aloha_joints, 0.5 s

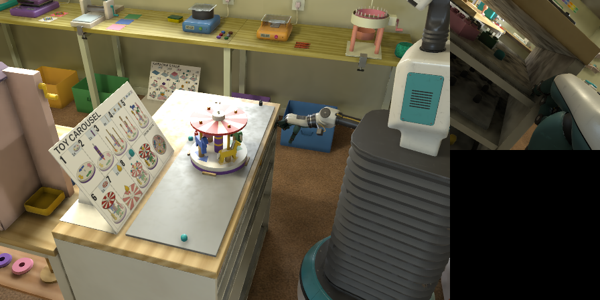R joints 4 7 94 50 -26 -46, 542 -194 657, 55 19 -81, 77 26 58, 74, tips 15 -12 123, 15 109 122, 6 44 74, -10 40 66, -21 39 59. Torso joints 264. Base. Camera -46 1237 1652, 43 -69 -58, -85 -53 0
[0.062, 0.129, 1.636, 0.880, -0.454, -0.797, 0.77, 0.015, -0.012, 0.123, 0.015, 0.109, 0.122, 0.006, 0.044, 0.074, -0.010, 0.040, 0.066, -0.021, 0.039, 0.059, 0.264, 0.000, 0.000, 0.000]

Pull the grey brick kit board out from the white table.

[0.069, 0.131, 1.612, 0.901, -0.450, -0.820, 0.73, 0.015, -0.012, 0.123, 0.016, 0.102, 0.125, 0.006, 0.044, 0.074, -0.010, 0.040, 0.066, -0.021, 0.039, 0.059, 0.264, 0.000, 0.000, 0.000]
